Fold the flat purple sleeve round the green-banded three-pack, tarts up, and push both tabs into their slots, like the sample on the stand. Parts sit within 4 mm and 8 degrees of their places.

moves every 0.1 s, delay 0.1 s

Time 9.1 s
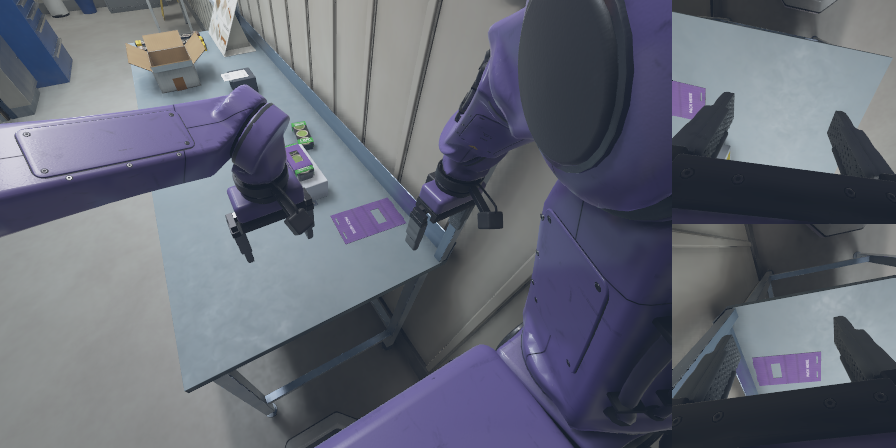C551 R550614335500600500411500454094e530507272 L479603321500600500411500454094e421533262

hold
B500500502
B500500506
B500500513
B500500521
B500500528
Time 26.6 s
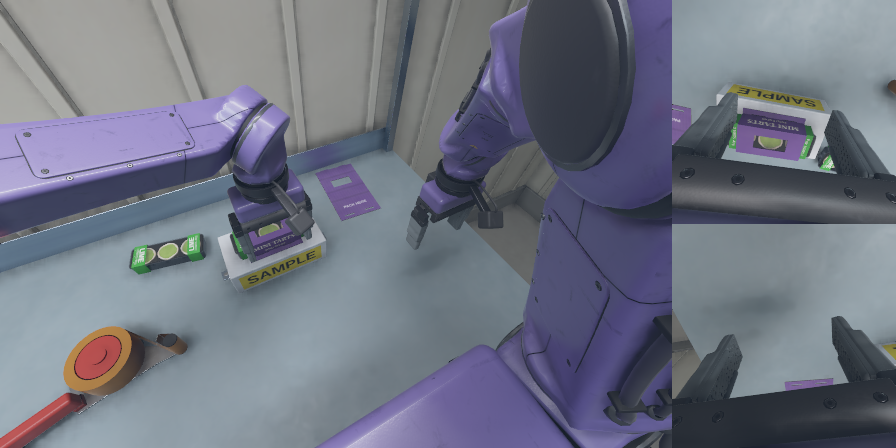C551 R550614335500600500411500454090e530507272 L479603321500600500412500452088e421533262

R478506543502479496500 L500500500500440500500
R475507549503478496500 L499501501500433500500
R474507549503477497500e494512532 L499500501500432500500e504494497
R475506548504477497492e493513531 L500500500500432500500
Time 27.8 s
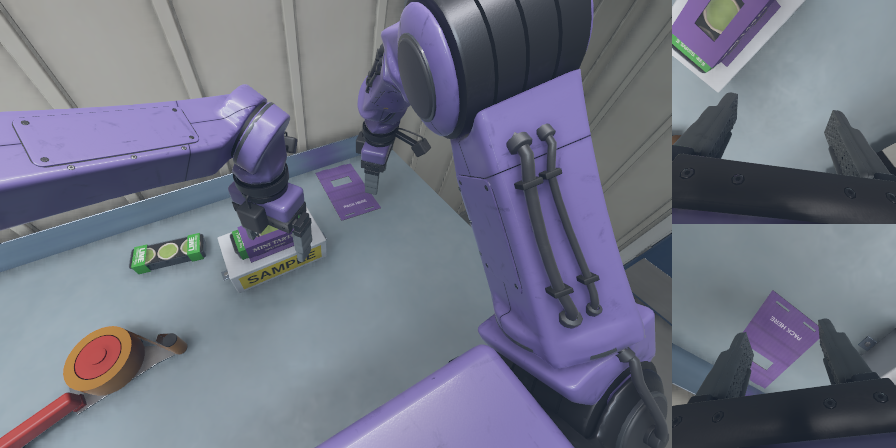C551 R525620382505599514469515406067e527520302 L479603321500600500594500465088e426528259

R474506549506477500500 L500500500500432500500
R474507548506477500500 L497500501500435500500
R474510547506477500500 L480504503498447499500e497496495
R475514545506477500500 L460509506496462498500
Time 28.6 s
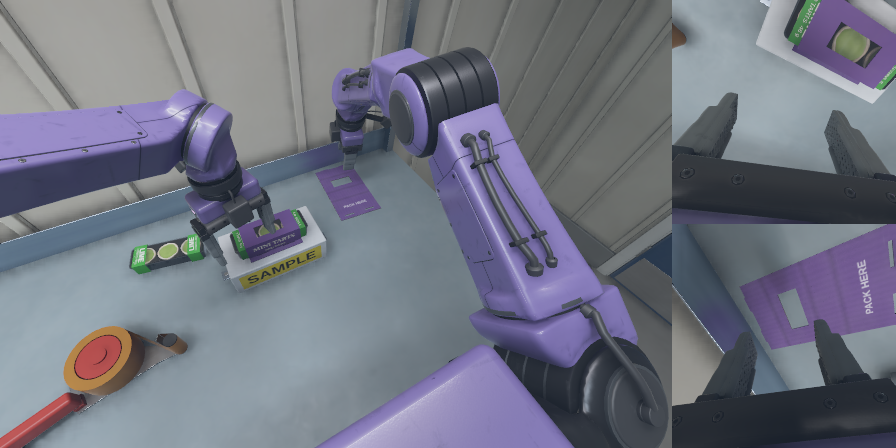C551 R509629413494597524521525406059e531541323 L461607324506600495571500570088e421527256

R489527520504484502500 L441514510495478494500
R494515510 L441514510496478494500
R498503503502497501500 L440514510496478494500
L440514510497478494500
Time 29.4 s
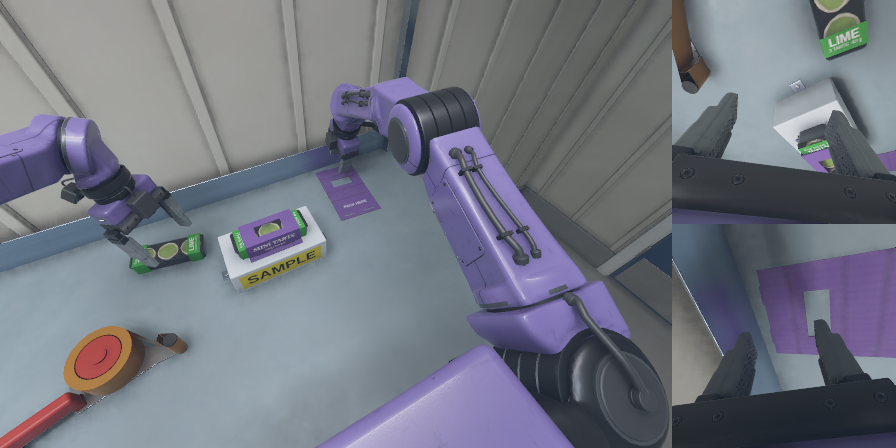C551 R505638419489595528537530412059e533553329 L420617331525597493526500596088e403540254

L441515512499478493500
L442517512500478493500
L445521512500478493500
L448526512501478493500
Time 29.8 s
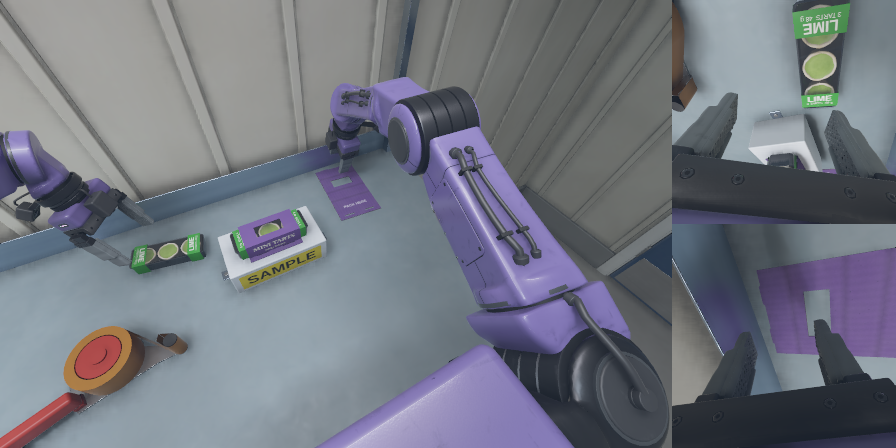C551 R505638419489595528537530412059e533553329 L401622336535594500500500600088e397550255

L452534511501478493500
L458538510502479494500
L472530507502485496500
R500500500
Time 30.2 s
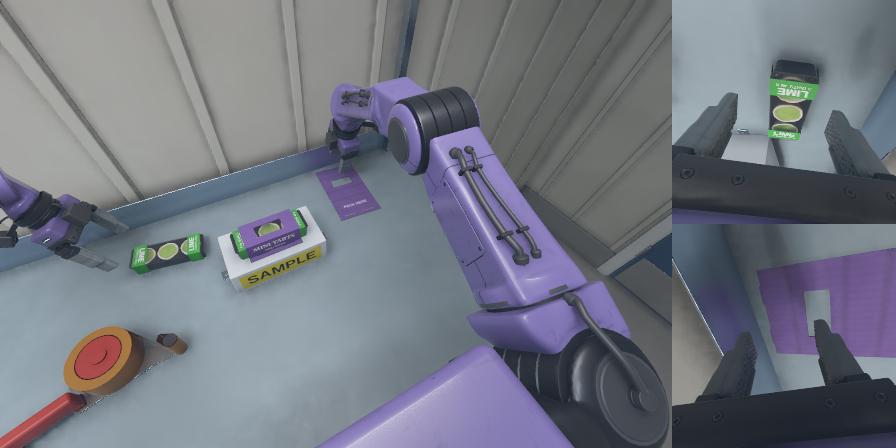C551 R505638419489595528537530412059e533553329 L386631339541591509478501598088e396564258

hold
L501500500500500500500
hold
L500500500
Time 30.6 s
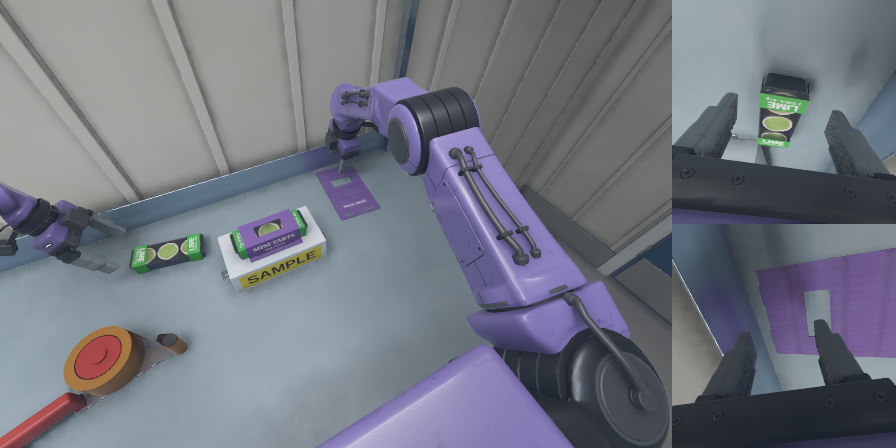C551 R505638419488595528537530412059e532553329 L382635340542590513471500596088e395568259

hold
R500502500500500500492 L500502501
R499513501 L502516501
R498525502499500500500 L505531502
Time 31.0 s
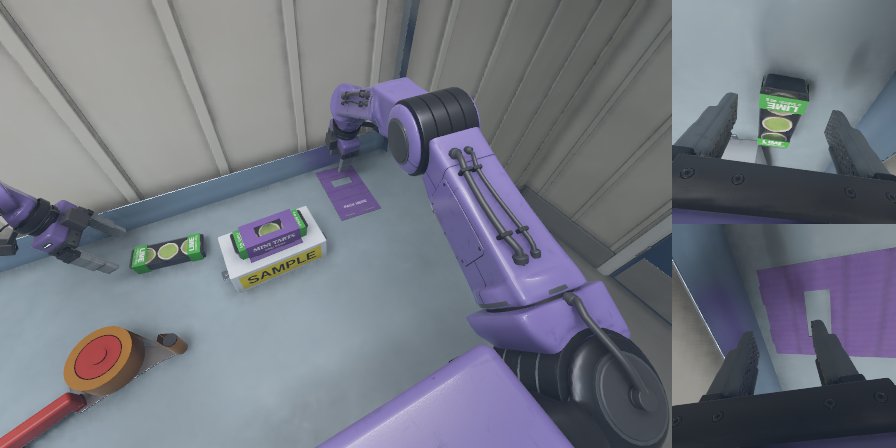C551 R505638419489595528537530412051e533553329 L382636340542590512471500596088e396569259

R498531502 L506539503
R498528502 L506536503
R499519501 L504524502
R500510500 L503512500501499500490
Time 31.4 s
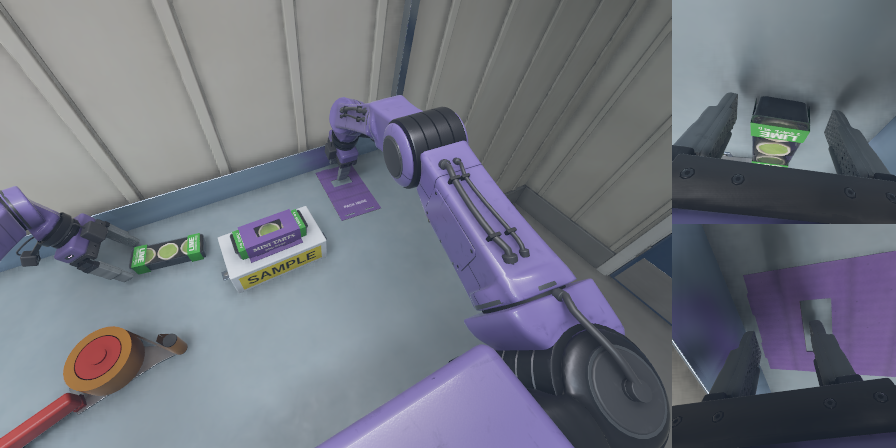C551 R504647420489596526537529412051e532561331 L384648340542590512472500596088e398575261

R500505499
R500503499 L500501500
hold
R500502500
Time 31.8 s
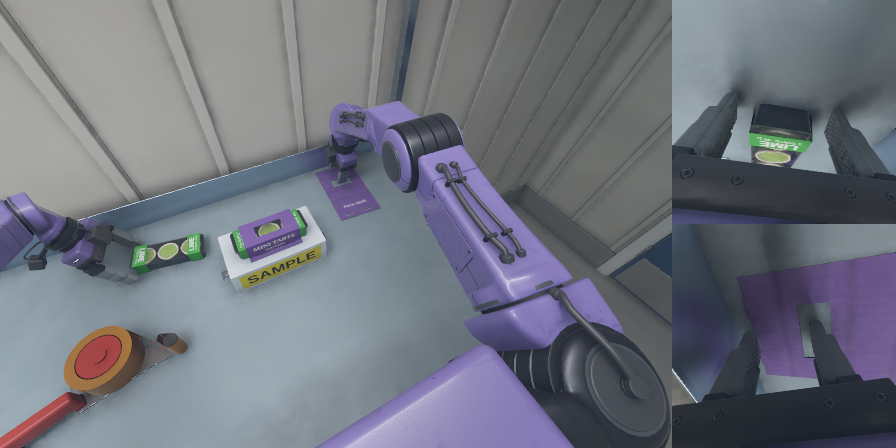C551 R504649420489596527537529412051e532563332 L385650341542590513471499596087e398577261

L500500500
L500500500500500500462
hold
L500500500
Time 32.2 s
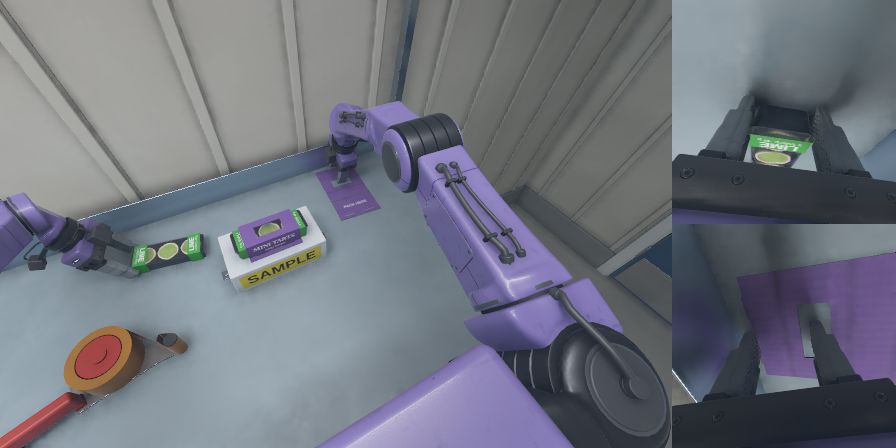C551 R504649420489596527537529412051e532563332 L385650341542590513471499596057e398577261

hold
L500497500
L502482498
L504467493e487463486
L512459481e477447472
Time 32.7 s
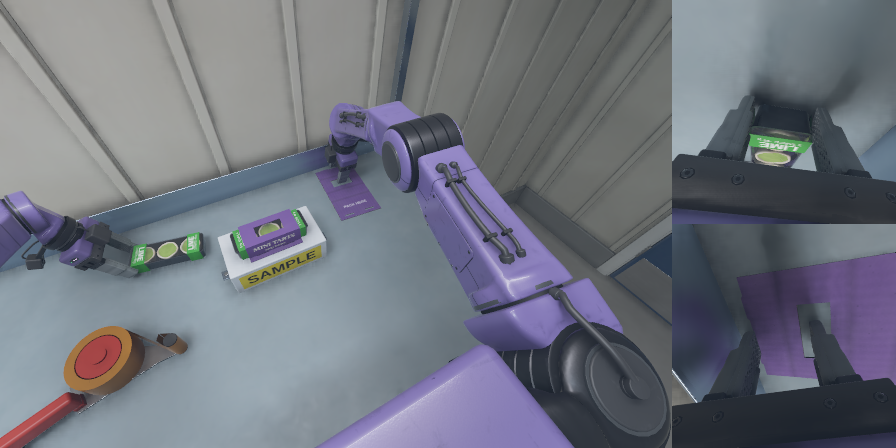C551 R504649420489596527537529412051e532563332 L385647340541590513471499596057e397576261

L520462468499499500500e473444458
L529469457499498500500e472447447
L534473452
L539478450499498499500
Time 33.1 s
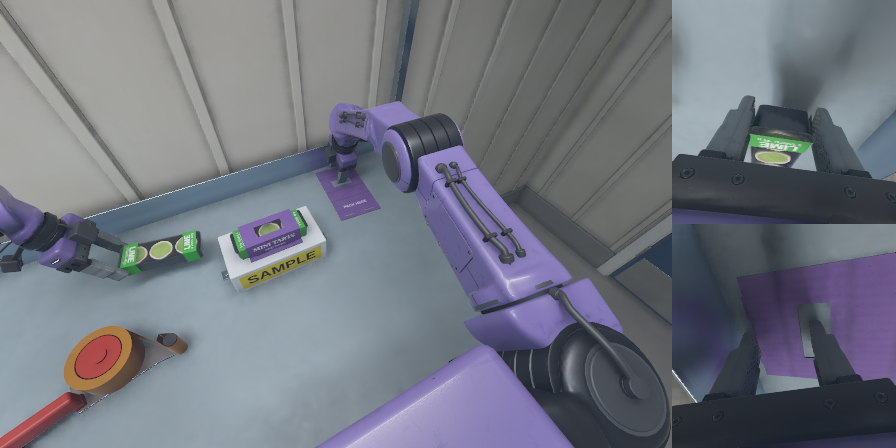C551 R504649420489596527537529412051e532563332 L391635330540590514469499595057e389558248

L542482450
L545487451499499499500
L547491454499499499500
L550494462
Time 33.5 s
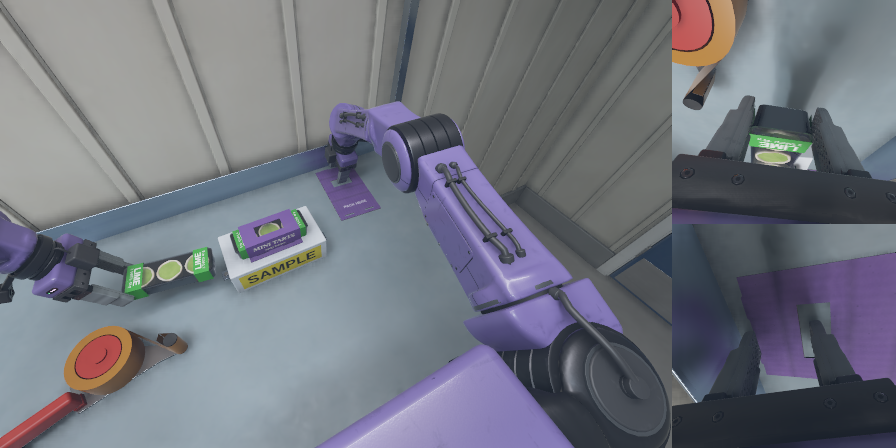C551 R504649420489596527537529412051e532563332 L403629315540590515467499594057e383546230

L553497472499499499500
L557498486
L560500497500499499500
L563500508
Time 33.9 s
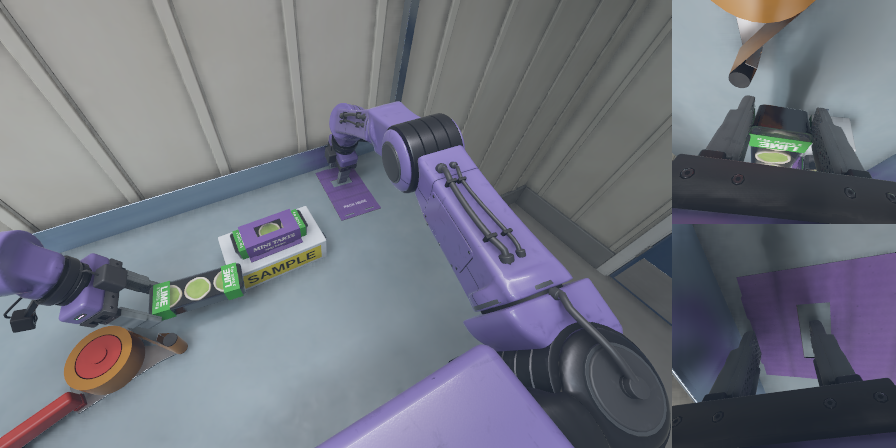C551 R504649420489596527537529412050e532563332 L421628305540590515466499594057e383541223

L565501514500499499500
L566502518e527487543
L566502519
L566502519
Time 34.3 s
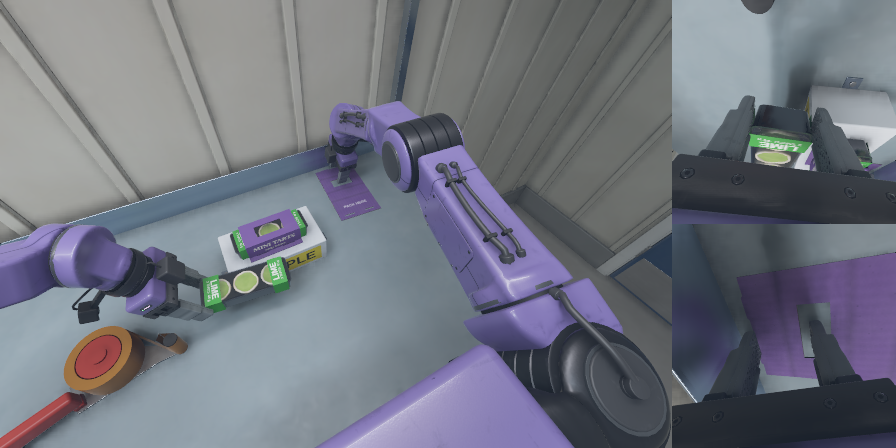C551 R504649420489596527537529412050e532563332 L445628309540590515465500594057e390537234

L567502519501499499500
L566503520
L566504521
L565506522500499500500
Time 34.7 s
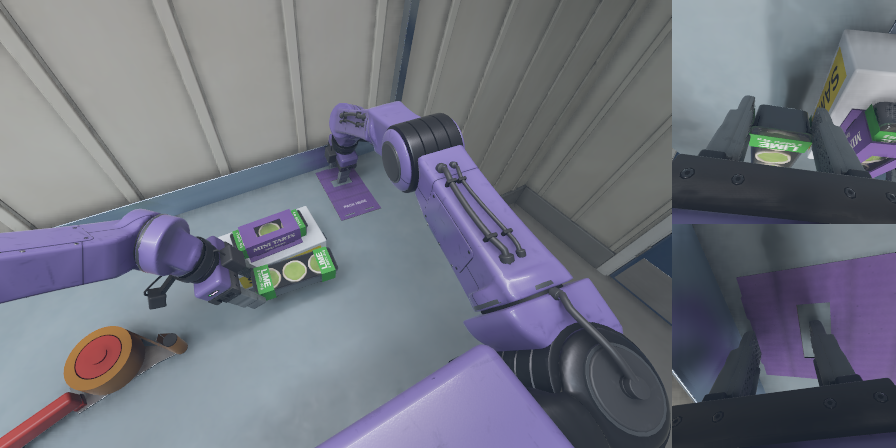C551 R504649420489596527537529412050e532563332 L468629315540590515464500593057e402534248

L564508524
L563511525
L563514527501499499500
L562516527
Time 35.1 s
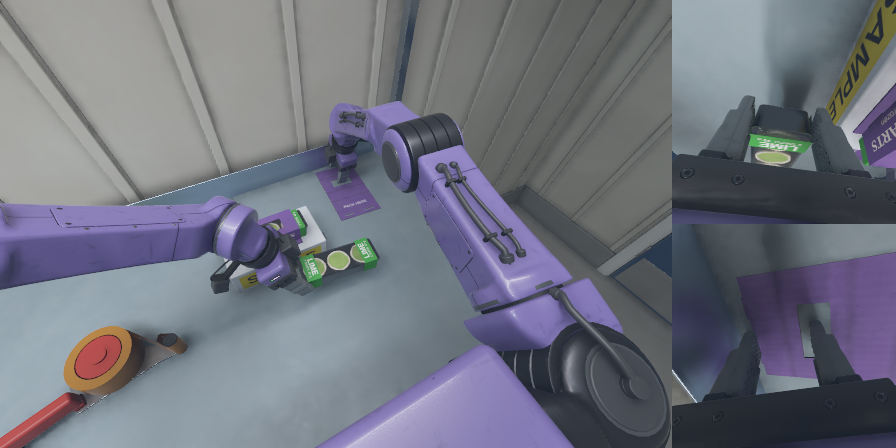C551 R504649420489596527537529412050e532563332 L489632323539591515463501593057e417536262

L562517528501498499500
L562516528
L561516528
L545512521
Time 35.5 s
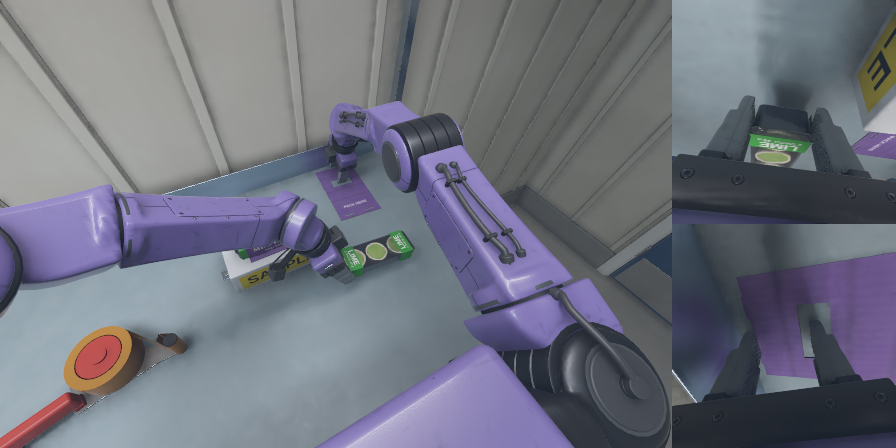C551 R504649420489596527537529412050e532563332 L510638332539591516462501592057e435543272

L526507512
hold
hold
hold
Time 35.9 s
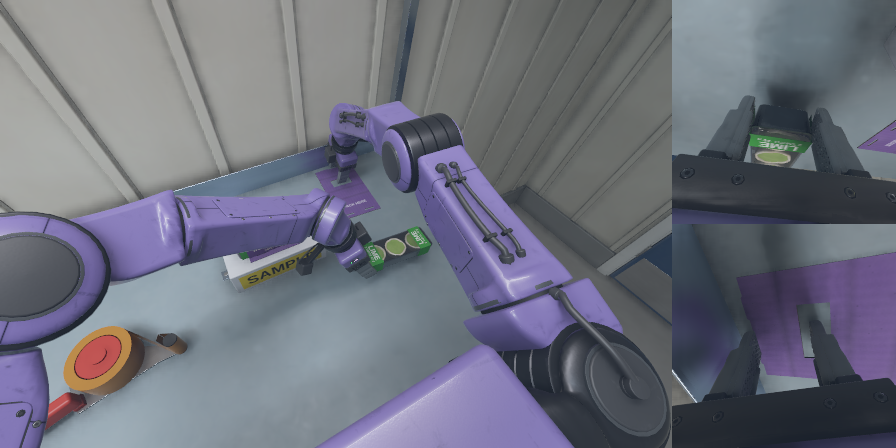C551 R504649420489596527537529412050e532563332 L519641336540590516461500592057e444550276

hold
hold
L500500501
hold
L499500501
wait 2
L500500501
hold
R501501497
R504500492e496486496
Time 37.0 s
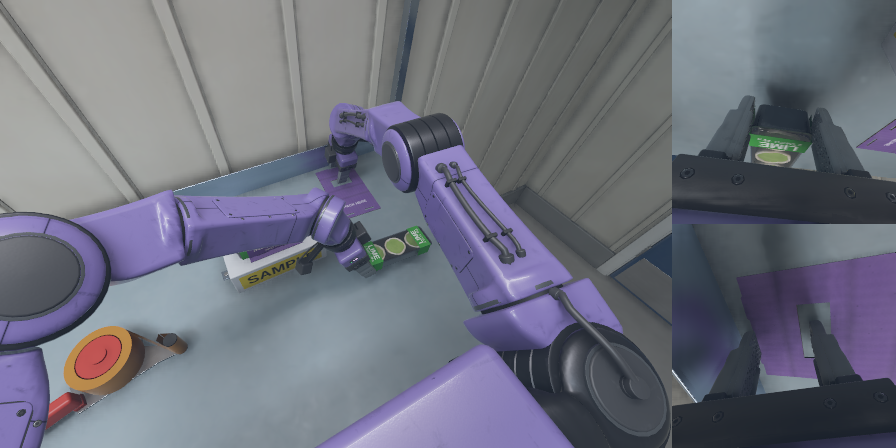C551 R504649420489596527537529412050e532563332 L519641336540590517461500592057e445550276

R508500480499501500500
R514500468498501499500
R517500460497501498500
R519501457496500498500
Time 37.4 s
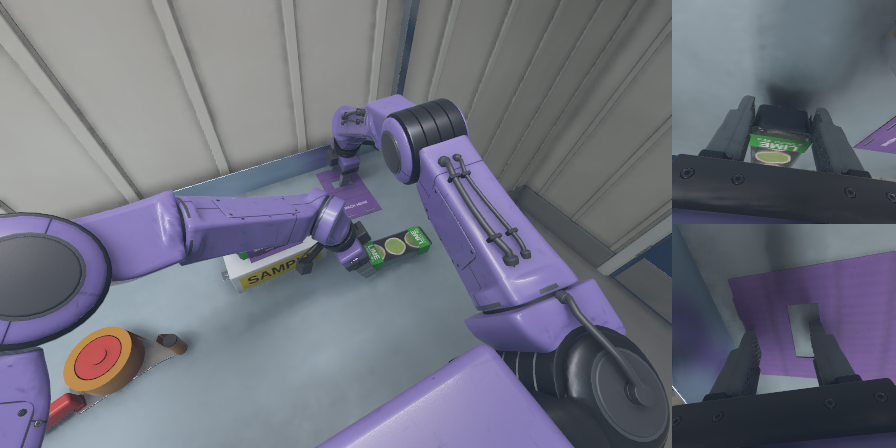C551 R506649415489596526536529411050e531556329 L519641336540590516461500592057e445550275

R518501457495500498500
R518501457495500498500
R518501457495500498500
R518501457496500498500
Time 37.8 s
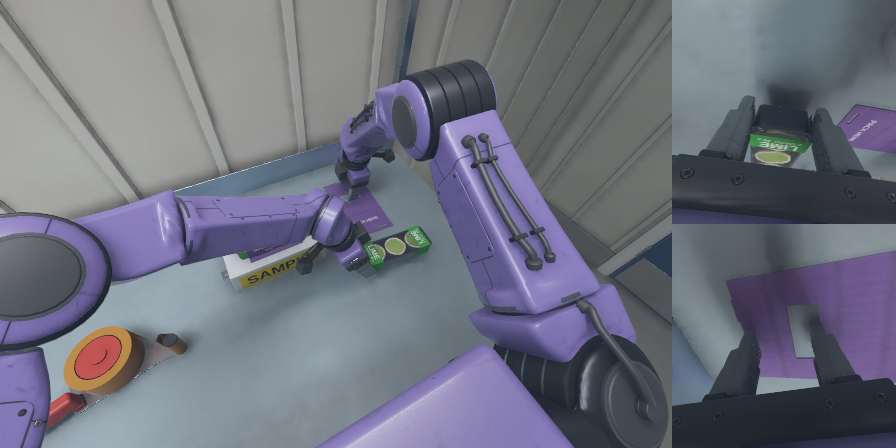C551 R512650402491597523537525410050e532543325 L519641336540590516461500592057e444550276

R518501457496500498500
R518501457496499498500
R517501457495500498500
R517501458495500498500
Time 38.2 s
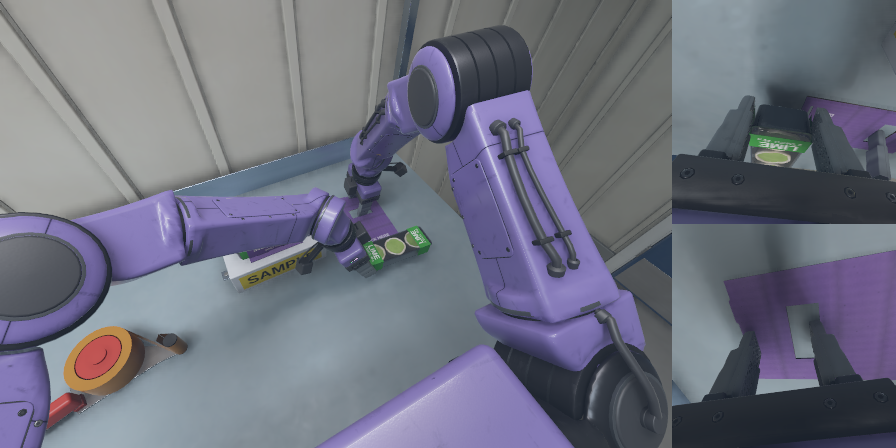C551 R519650386493598518537519409050e535534321 L519641336540590516461500592057e444550276

R514501465e503485489
R511500474e502489491
R506498486499500500500e501493494
R502495496
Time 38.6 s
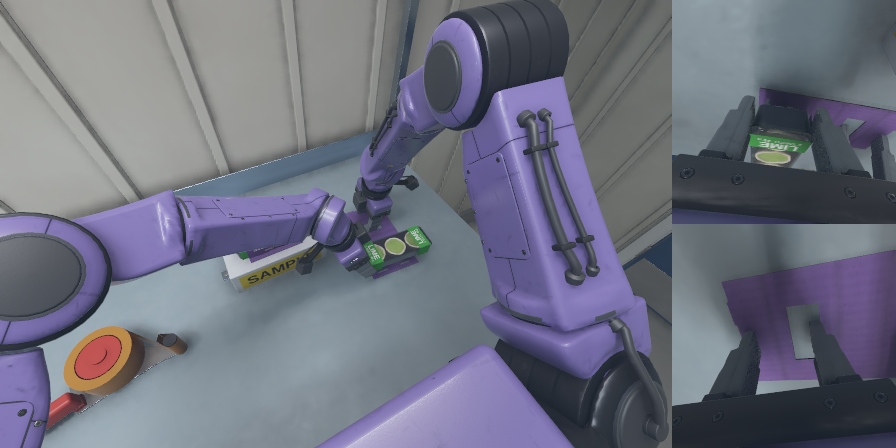C551 R524651373494599514538515409051e536528317 L519641337540590516461500592057e444550276

R498496505496500499500
R496499509493500497500
R495502511490500496500
R495504511489500495516
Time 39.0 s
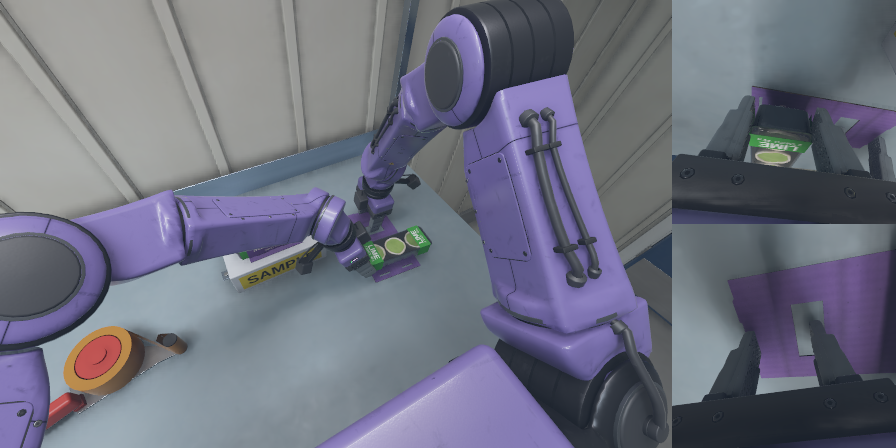C551 R524649373495599511538512408051e535529317 L519641337540590517461500592057e444550276

R496503509491500496500
R498503505
R500504501
R500505499
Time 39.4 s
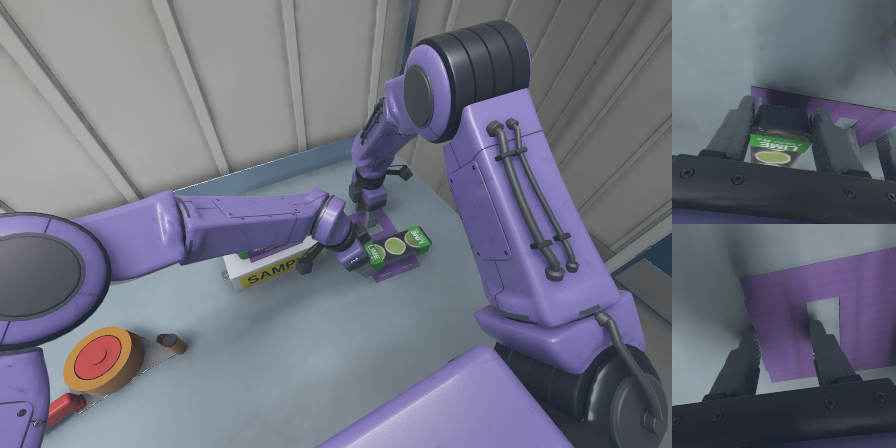C551 R522650376500600500538500408051e533534320 L519641336540590516461500592057e445550275

L500505499
R500502500500500500483 L500513499
L500520498501500499500
R500500500 L501522498
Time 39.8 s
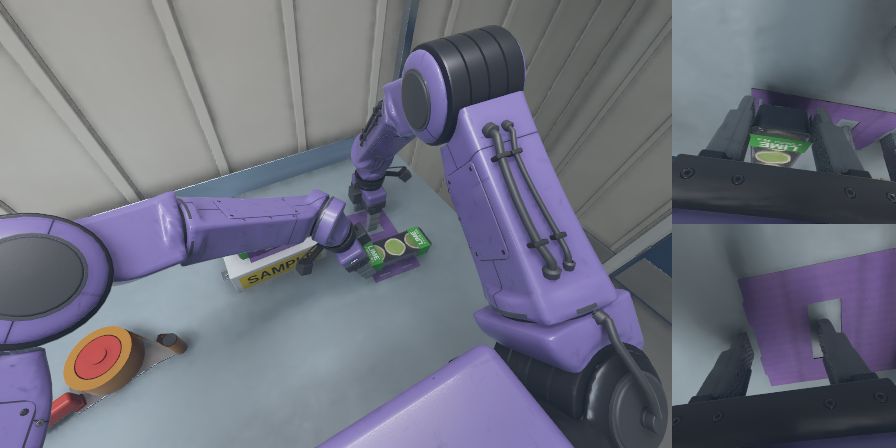C551 R522652376500600499538499408066e532535321 L519641336540590516461500592057e445551276

L501519498
L501514500
L500508500
L499504500
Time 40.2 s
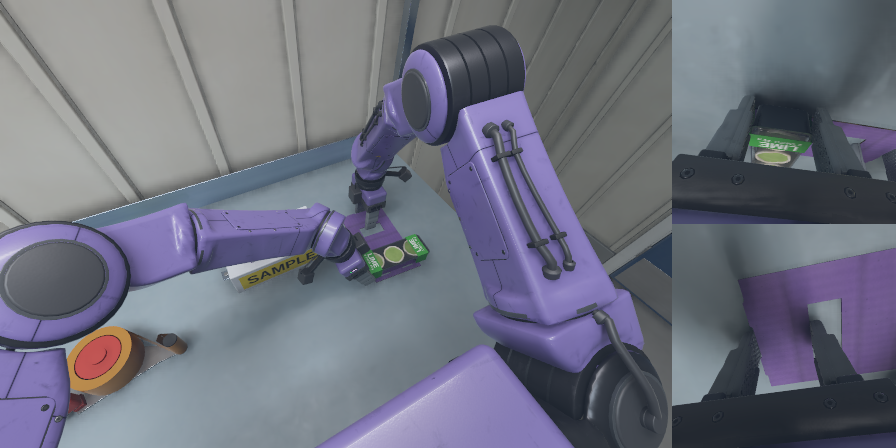C551 R522652376500600499538499408052e533535320 L519649336540590517461500592057e445555277

hold
hold
R500497500504500502500 L499502499
R500494501508500503500 L499501499
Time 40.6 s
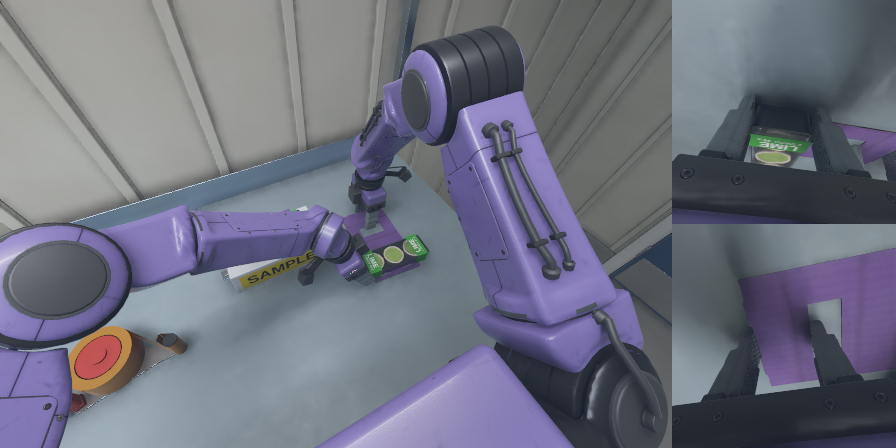C551 R522652377500600499538499408052e532535321 L519649336541589518461500592057e445555277

R501488500514500506500
R501484499518500508500
R502480497521500509500 L498501499
R502480496522500509500
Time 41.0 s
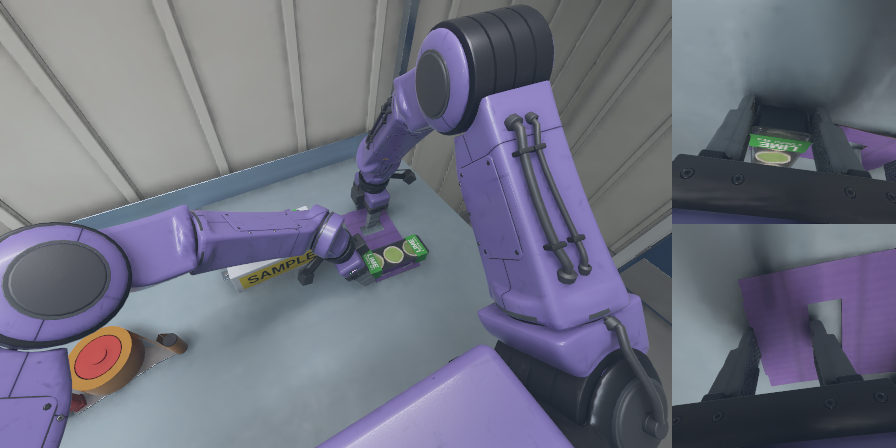C551 R523649377495599513538514408052e536529317 L519649336541590517461500592057e445555277

R502479494523500509500 L498501499
R503480493522500509500
R503480492521500509500
R504482492520500509500
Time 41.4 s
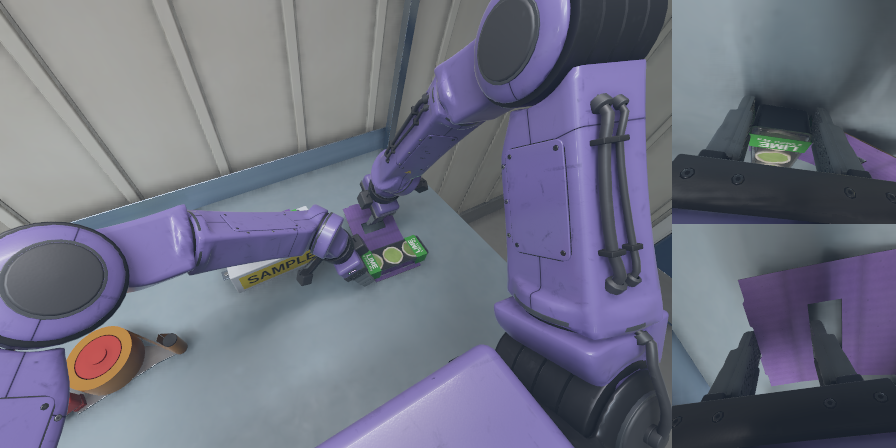C551 R523642375484591539534542416052e546520312 L518649336541590517462500592057e445555277

R504483491520500509500e546497496
R504483490519500508500e545501498
R504484488519500508500e541504499
R504485488518500508500
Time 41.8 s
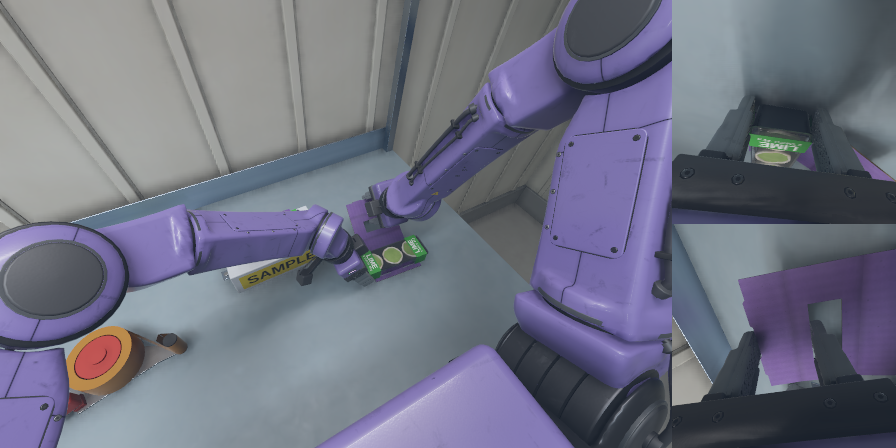C551 R525636372476576560529565429052e561518310 L518649336541590517462500592057e445555277

R503490491513500506500
R501495495506500503511
R500499499
hold
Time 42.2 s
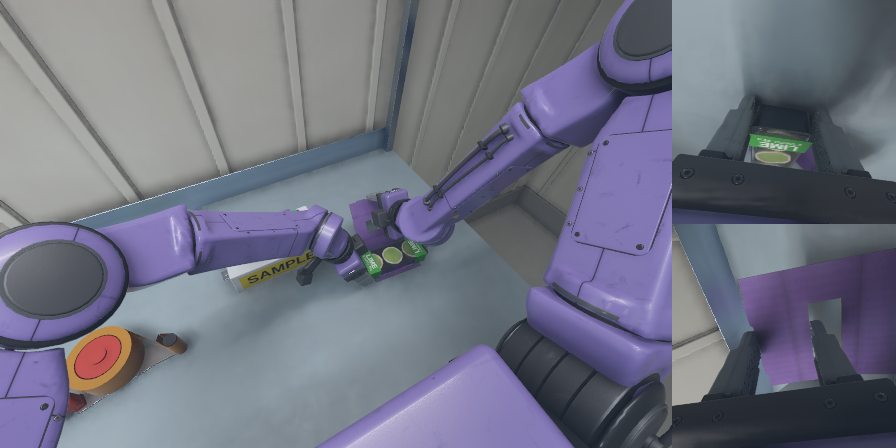C551 R526632369471563572524578442062e569520310 L518649336541590517461500592057e444555277

hold
hold
hold
R495504513493500497500
R491508525485500494500
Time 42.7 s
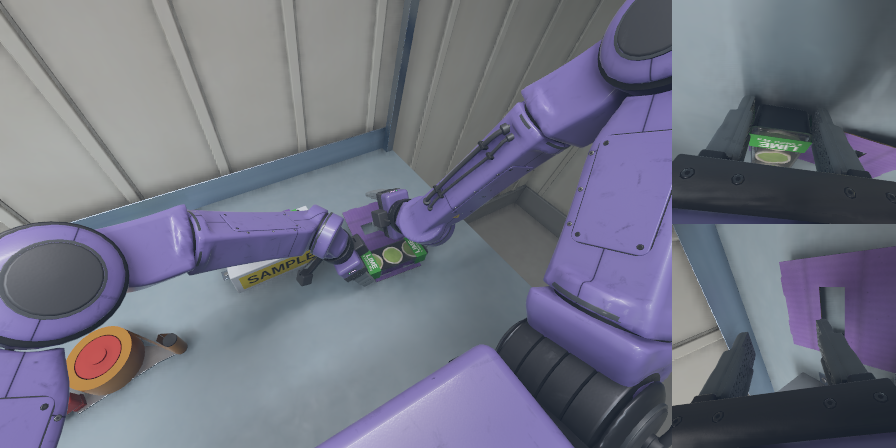C551 R526632369471563572524577441063e570520310 L518649336541590517461500592057e445555277

R485512537479500492500
R483514540477500491500
R482514541477500491500
R482514540477500491500
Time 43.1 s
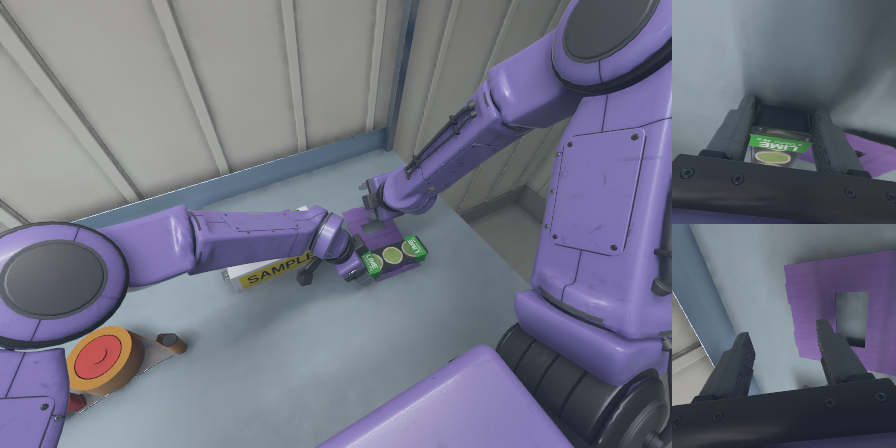C551 R522635379477578558529562428063e557520312 L518649336541590517461500592057e445555277

R484515535477500491500
R486518529477499491500
R491524518477499490500
R496529509477499490500
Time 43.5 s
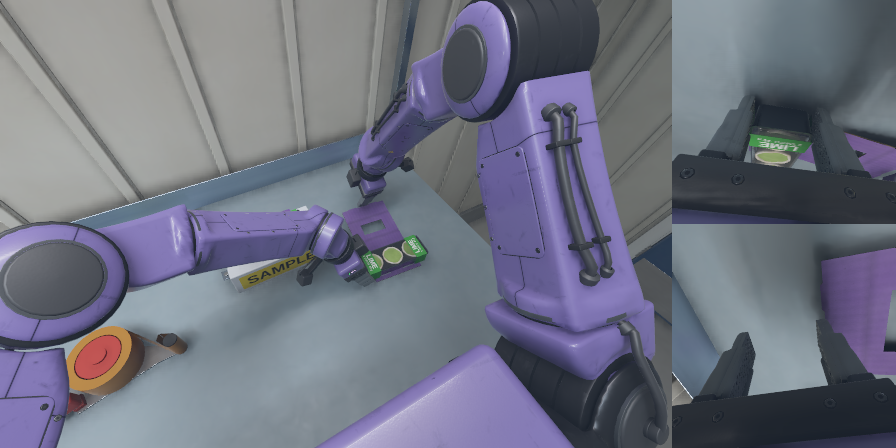C551 R517641392486593534535537414063e538528317 L518649336541590517461500592057e445555277

R500527501477500490500
R502521497479500491500
R503511495485500494500
R503504493
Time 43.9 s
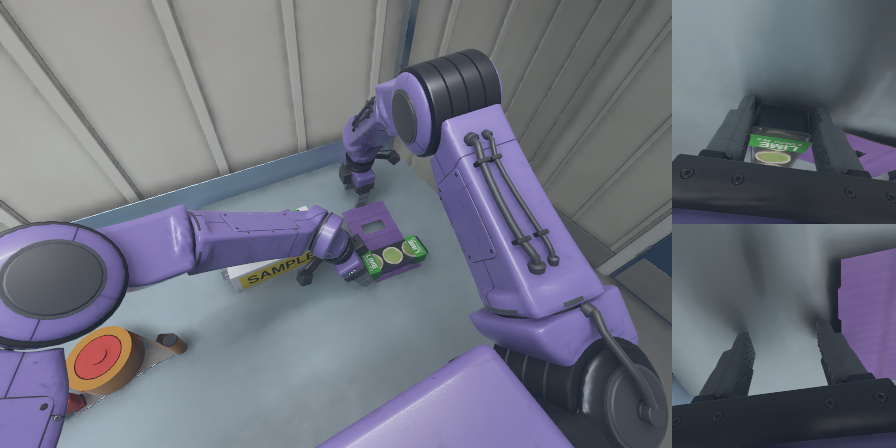C551 R515649394495599511537512408063e531543325 L518649336541590517461500592057e445555277

R502497494
R502491495
R502484496e497487492
R502477495e498482490
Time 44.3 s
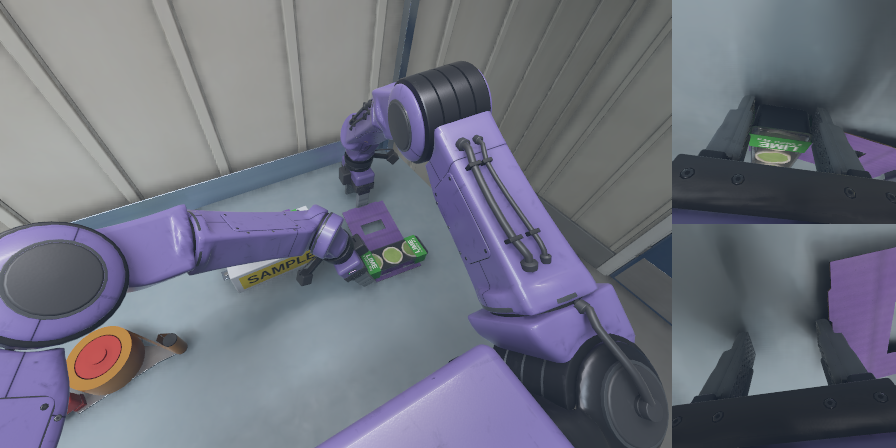C551 R516650392499600501538502407062e531544325 L518649336541590517461500592057e445555277

R504469491
R506462486
R509458479
R512458472
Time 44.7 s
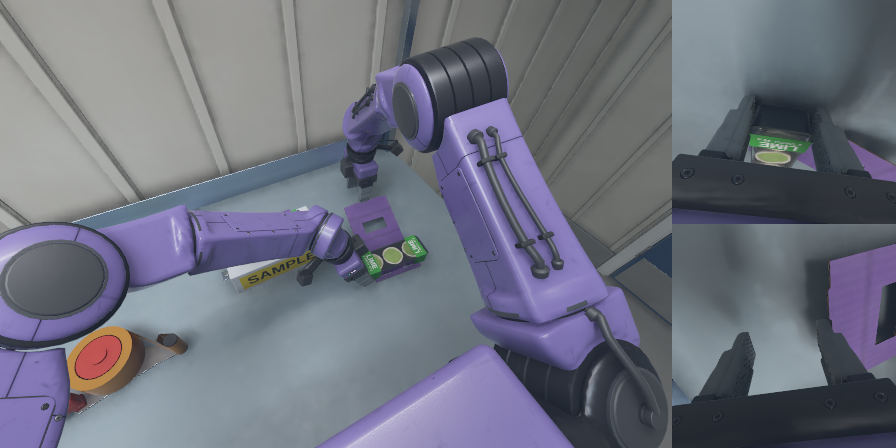C551 R517642390499600502538502407063e531537321 L518649336541590517461500592057e445555277

R514462467 L499501501
R515467464499500499508 L498501502
R516473461 L498501504
R517480458499500499508e507471465 L498501505
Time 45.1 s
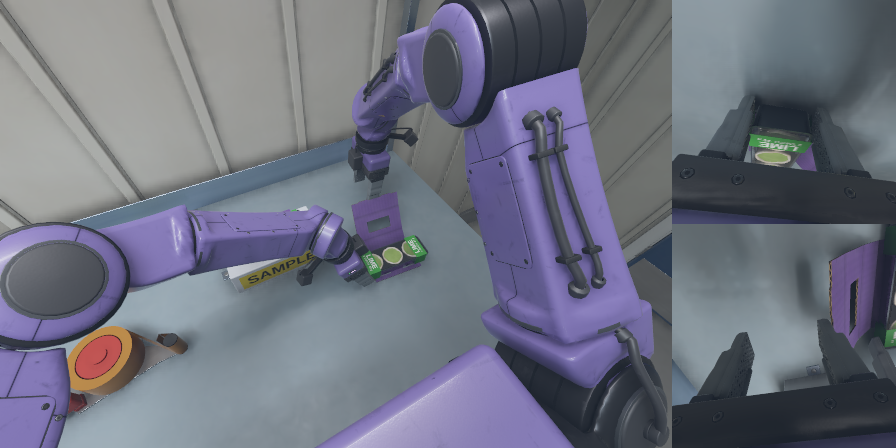C551 R522627379499600502538502407070e534523311 L518649336541590517462500592057e445555277

R517487457e507474466 L498501505
R517495458499500500508e507479470 L498501504
R516505462e507485478
R515514466499500500508
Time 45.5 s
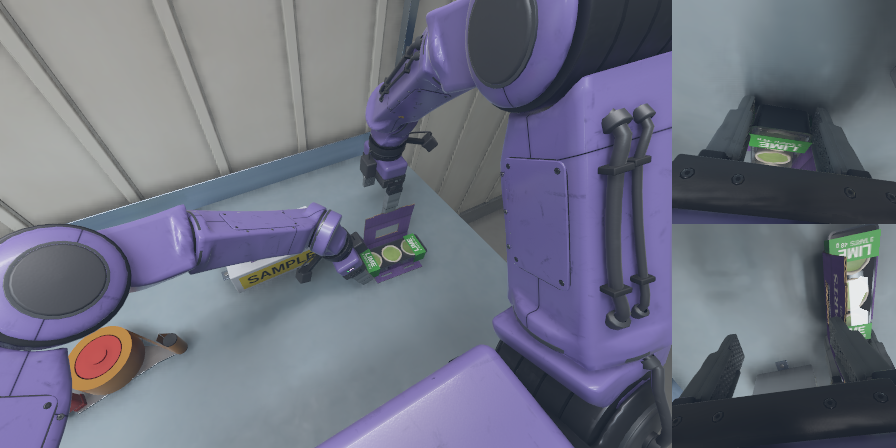C551 R527621365499600502538502407086e537513299 L518649337541590517462500592057e444556278

R513520469
R512523471
R510528475498500499500
R509534479496500498500
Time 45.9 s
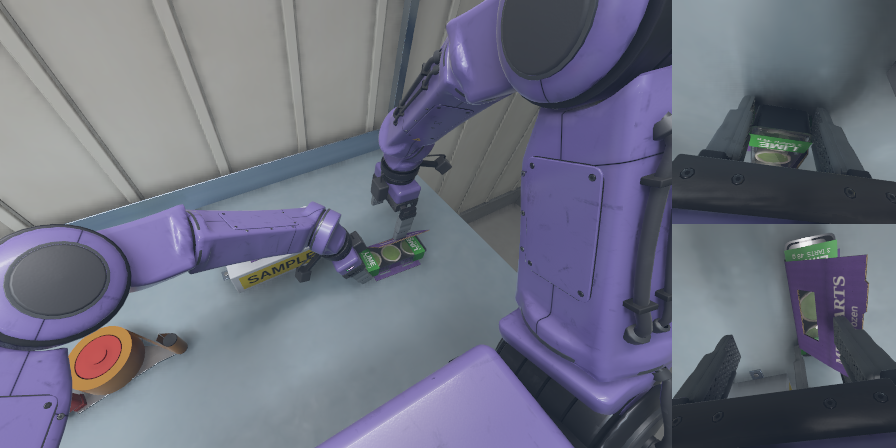C551 R532627354499600502538502407094e539511295 L518649338541590517462500592057e444556278

R506538484493500497500
R504537489493500497500
R504532490494500498500
R504525490
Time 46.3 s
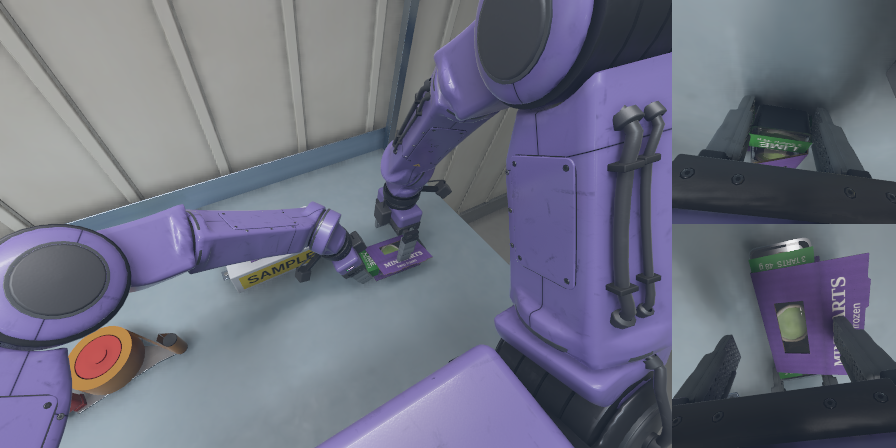C551 R535639347502600495538495408094e538515302 L517649338541590517462500592057e444556278

R504519491500500500500
R502514495504500501500
R501512498506500502500
R500511499506500503478
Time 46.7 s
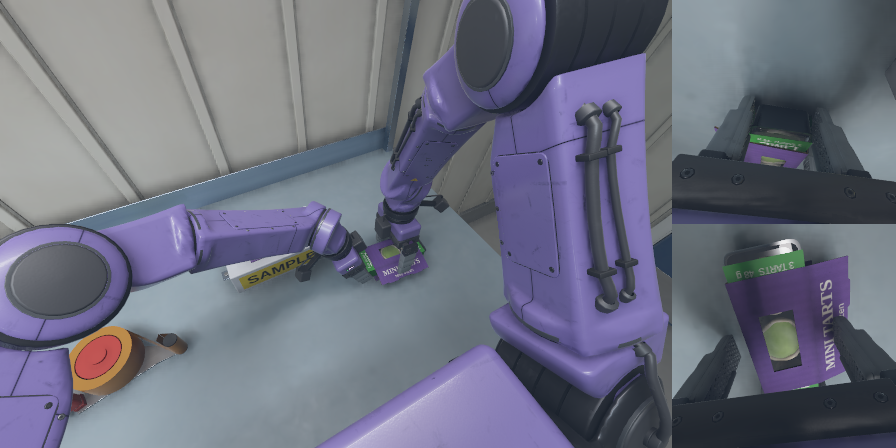C551 R536646345503600494538493408094e538518306 L517649338540590517462500592057e445556278

R500510500
R499507502
R500502501501500500500e497501500
R499498501e496499497
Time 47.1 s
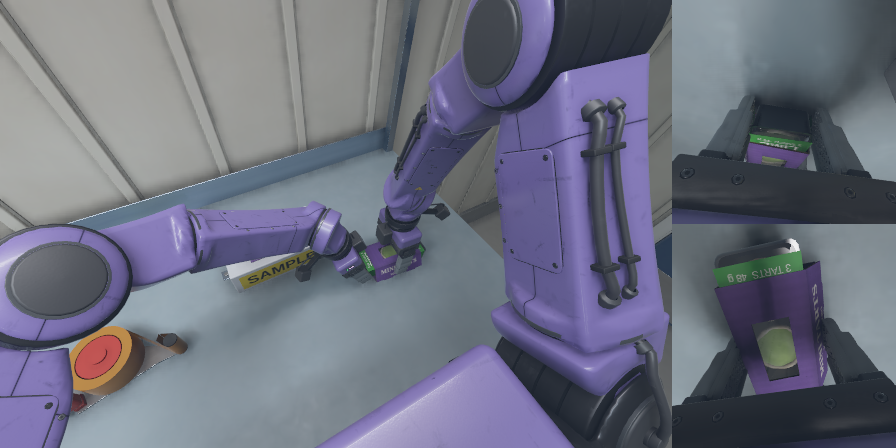C551 R536649344500600499538499407073e539518308 L517649338540590517461500592057e445556278

R499496502e497497495
R499494503e499497495
R499494503e500497496
R499494503e500497497
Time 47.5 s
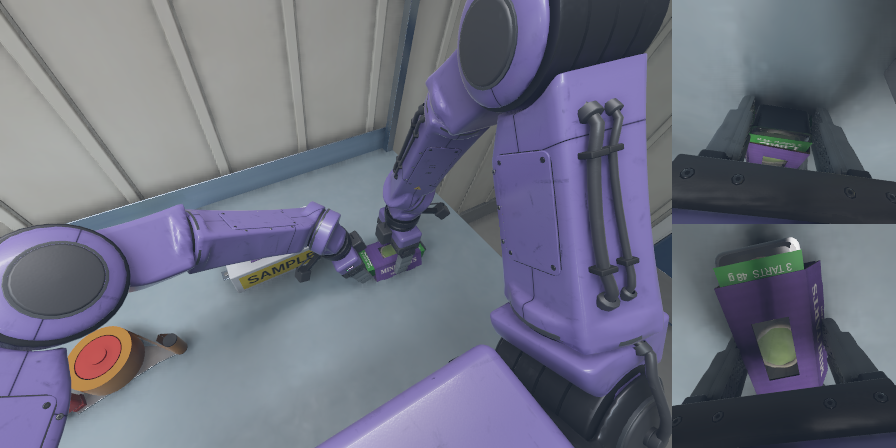C551 R536648344501600499538499407073e538518306 L517649338541589518461499592057e444556277

Re501498498
hold
hold
R500499500501500501490
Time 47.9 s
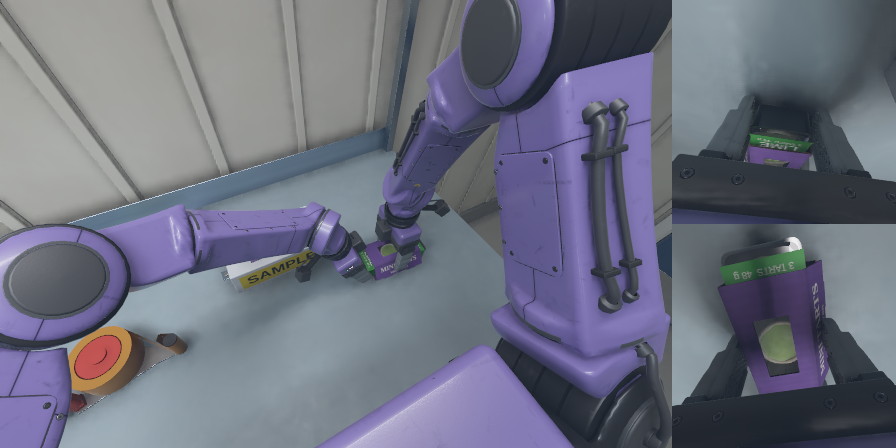C551 R536647345501600499538499407073e538518306 L517649338541589518461499592057e444556277

R500499500501500501490
R500499500501500500490
R500499500500500500490
R500500500500500500490
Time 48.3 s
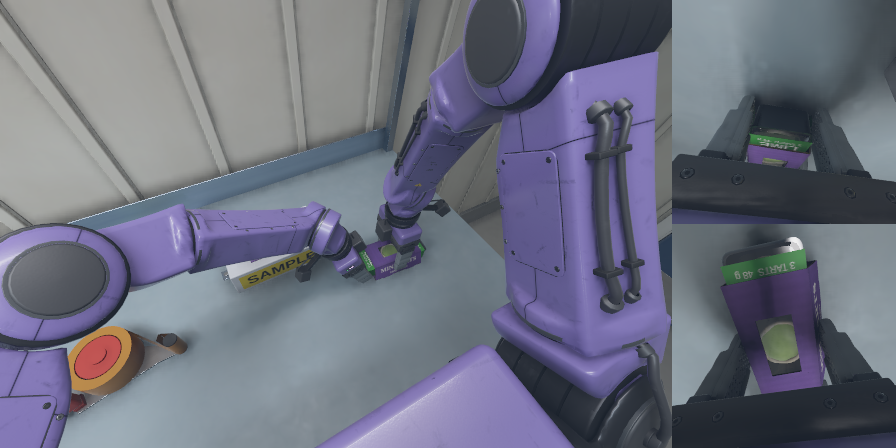C551 R536646345500600499538499407068e539517306 L517649338541590518461499592057e444556277

hold
hold
hold
R500499500499500499500
R500498500497500499500
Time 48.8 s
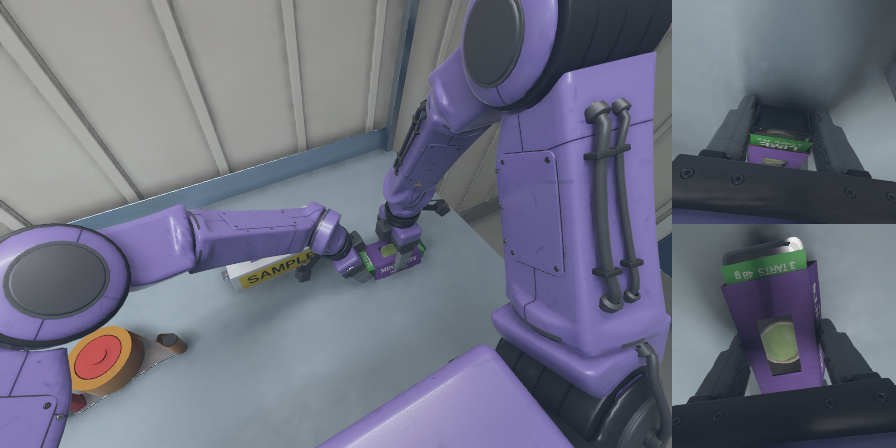C551 R536646345500600499538499407068e539517306 L517649338541590518461499592057e444556277

R499497500495500498500
R499497500494500498500
hold
hold
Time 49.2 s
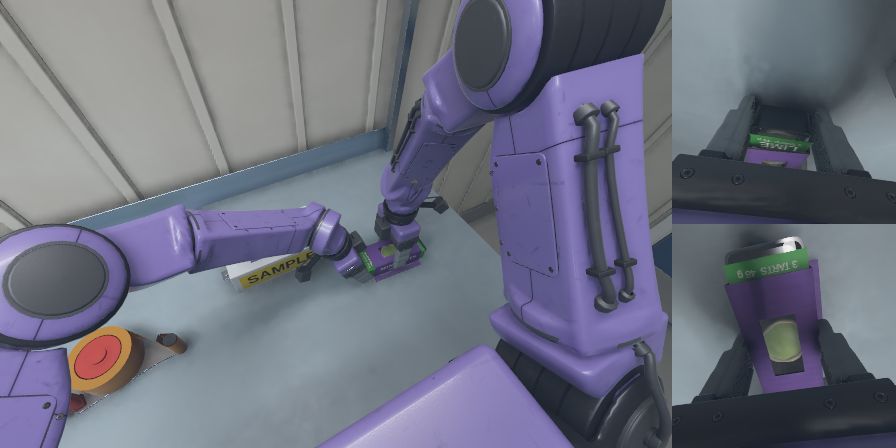C551 R536646345502600494538494408062e537518306 L517649338541589517461500592057e444556277

hold
R500498500500500500507
hold
R500499500
hold
